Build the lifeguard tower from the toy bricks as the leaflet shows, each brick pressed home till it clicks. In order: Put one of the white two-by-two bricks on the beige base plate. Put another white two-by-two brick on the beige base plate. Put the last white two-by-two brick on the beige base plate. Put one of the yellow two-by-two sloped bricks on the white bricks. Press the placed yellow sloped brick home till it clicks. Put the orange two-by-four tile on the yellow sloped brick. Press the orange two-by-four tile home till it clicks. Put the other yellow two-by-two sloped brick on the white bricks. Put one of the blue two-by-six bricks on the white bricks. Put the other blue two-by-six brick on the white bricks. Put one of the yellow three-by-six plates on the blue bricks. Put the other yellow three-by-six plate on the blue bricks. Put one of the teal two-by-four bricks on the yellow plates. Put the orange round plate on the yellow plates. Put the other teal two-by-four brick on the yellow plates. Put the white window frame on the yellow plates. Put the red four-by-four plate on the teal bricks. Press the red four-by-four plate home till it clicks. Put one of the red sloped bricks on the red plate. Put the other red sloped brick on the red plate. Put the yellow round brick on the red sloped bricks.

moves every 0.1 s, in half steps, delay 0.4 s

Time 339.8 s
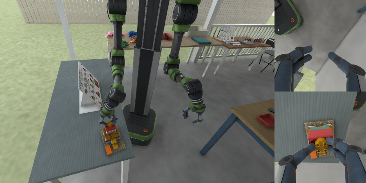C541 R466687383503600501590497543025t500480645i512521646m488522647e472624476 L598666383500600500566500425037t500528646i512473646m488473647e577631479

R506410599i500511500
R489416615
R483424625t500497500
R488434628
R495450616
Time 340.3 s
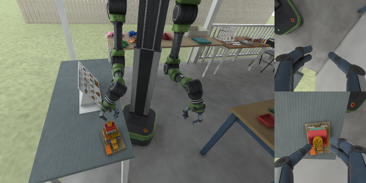C541 R468676388503600500590497543047t500468645i512532647m488532647e472626481 L598667382500600500566500425037t500528646i512473646m488473647e577631479

R501466594
R502482563
hold
R499498515502500500500
hold
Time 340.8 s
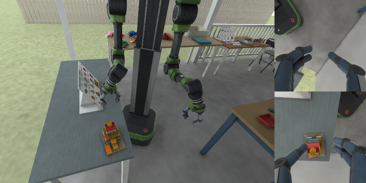C541 R467661410503600500590498543060t500461645i512538646m488538647e470630499 L598666383500600500566500425037t500528646i512473646m488473647e577631479

hold
hold
hold
hold
hold
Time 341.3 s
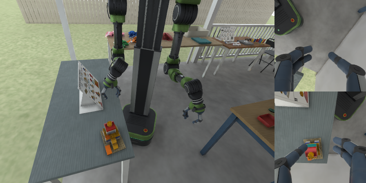C541 R467658418503600501590497543060t500461645i512538646m488538647e469631506 L598666383500600500566500425037t500528646i512473646m488473647e577631479

hold
hold
hold
hold
hold
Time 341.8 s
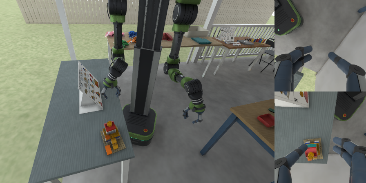C541 R467658418503600501590497543060t500461645i512538646m488538647e469631505 L598666383500600500566500425037t500528646i512473646m488473647e577631479

hold
hold
hold
hold
hold
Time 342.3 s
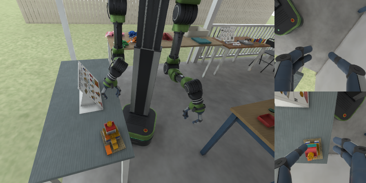C541 R467658418503600501590497543060t500461645i512538646m488538647e469631505 L598666383500600500566500425037t500528646i512473646m488473647e577631479

done
